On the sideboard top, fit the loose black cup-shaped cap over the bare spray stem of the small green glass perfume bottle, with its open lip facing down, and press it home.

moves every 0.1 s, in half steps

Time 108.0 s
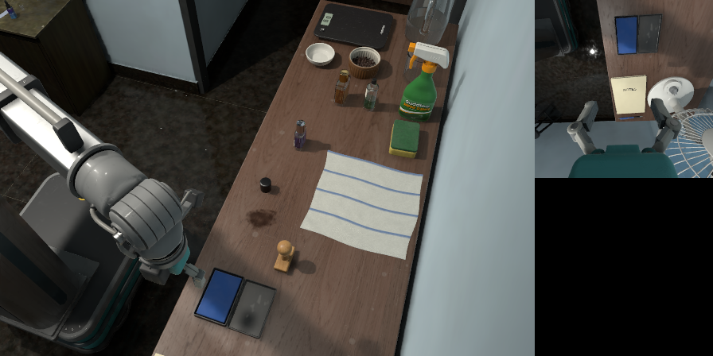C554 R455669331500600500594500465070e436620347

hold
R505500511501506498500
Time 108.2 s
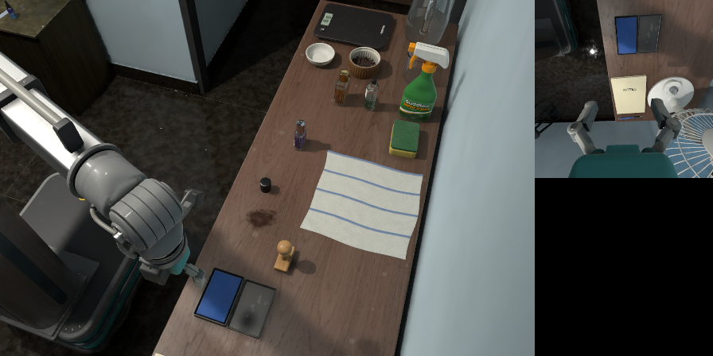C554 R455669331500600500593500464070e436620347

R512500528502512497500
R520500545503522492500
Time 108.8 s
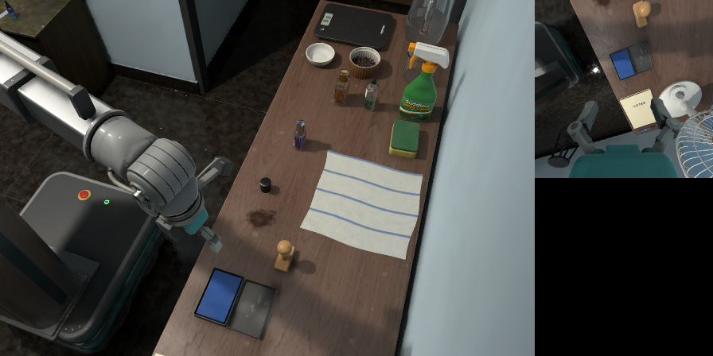C554 R463669350511599503577494437070e438620361

R531498568507534490500
R532496570505534489500
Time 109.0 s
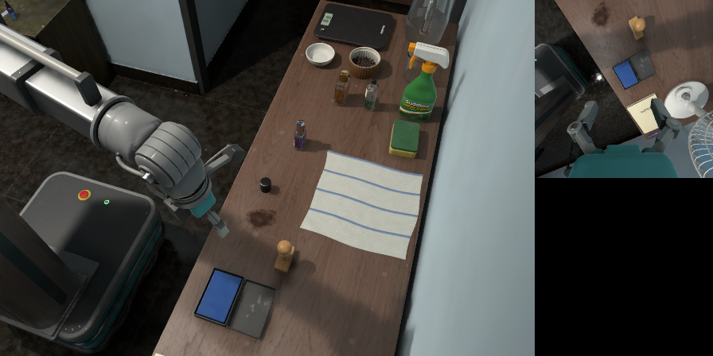C554 R467669358515599504568493427070e438620368

R532496570505534489500
R532496570505534489500
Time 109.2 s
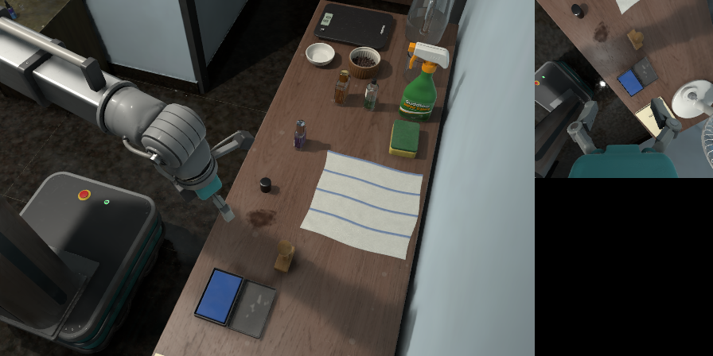C554 R469668364518598504560492420070e439620375

R532496570505534489500
R530494569505534489500
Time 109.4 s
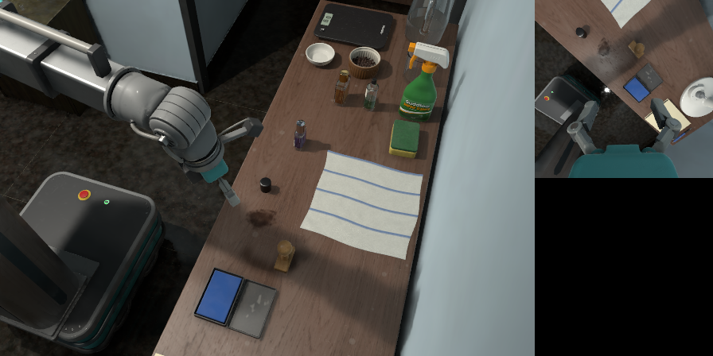C554 R473668373524597503545491411070e440620382

R530494569506534487500
R532494570507534490500
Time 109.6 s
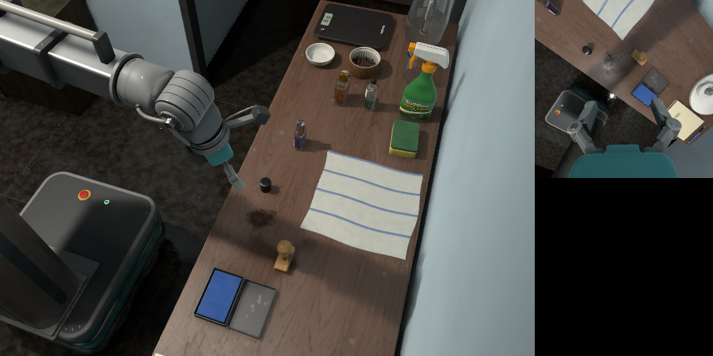C554 R477667381528596501533492406070e440620390

R533494569507534490500
R531494568505534489500
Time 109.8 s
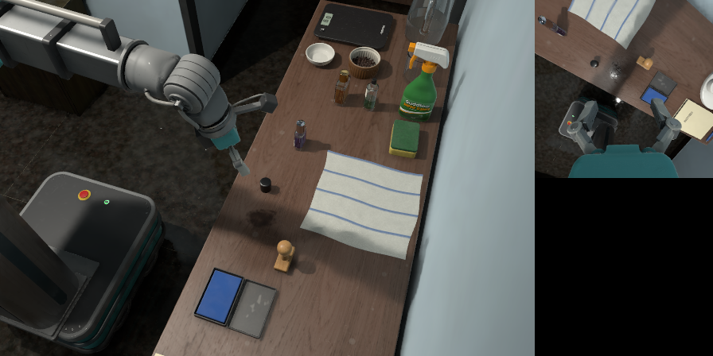C554 R480667389532595499520493402070e442620397

R530494569505534489500
R530494569505534489500
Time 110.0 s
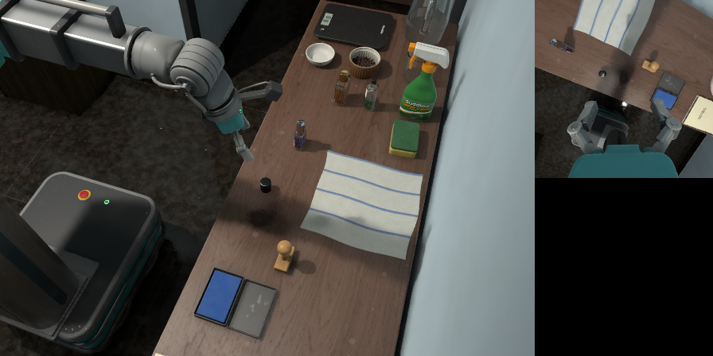C554 R484666397535594497506494400070e443620405

R531494568505534489500
R529494564505532489500
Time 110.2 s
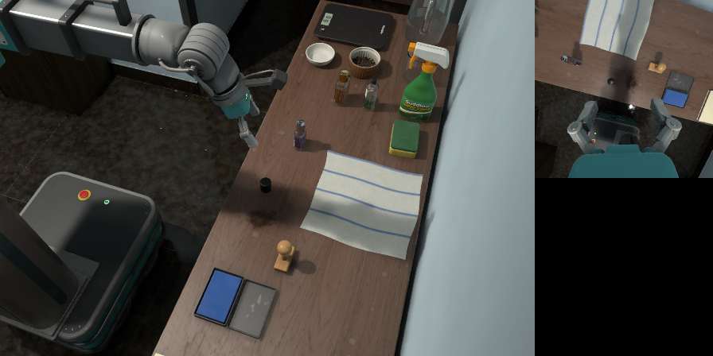C554 R487665404538592494493496400070e444620413

R527494560505530489500
R522494549506524492500
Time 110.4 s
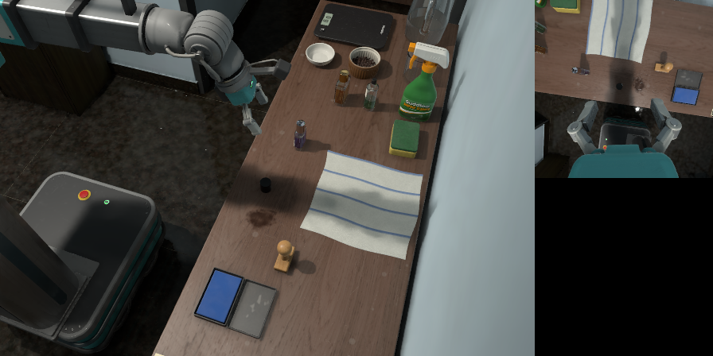C554 R489665409540591492484498401070e445620420

R515496535503516495500
R509498518502508497500
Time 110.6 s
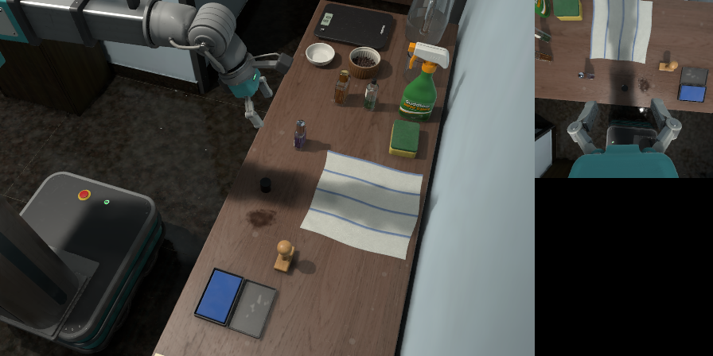C554 R491664414542590490477500403070e446620424

R503498507501504498500
hold
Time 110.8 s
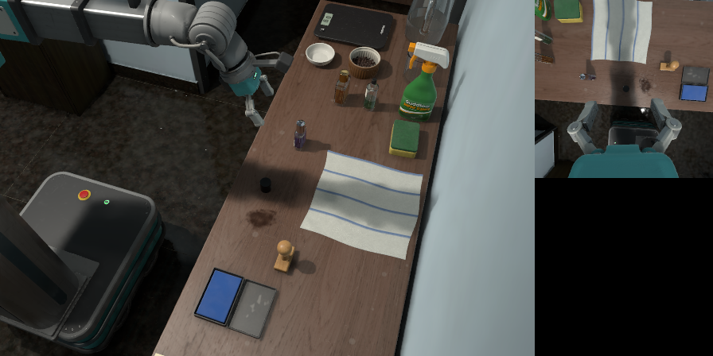C554 R491664414542590490476500403070e446620425

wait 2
R500502500
R500510500e500510500
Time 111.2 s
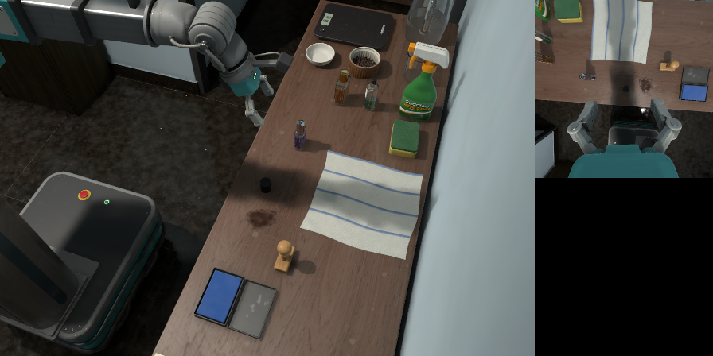C554 R491664414542590490476500403070e446620425

R500520500e500520500
R500530500e500530500
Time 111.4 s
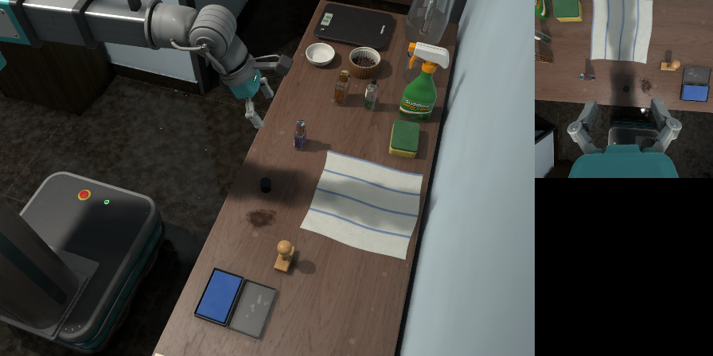C554 R491667414542590490476500403070e446622425

R500540500e501538498
R500548500e503542499
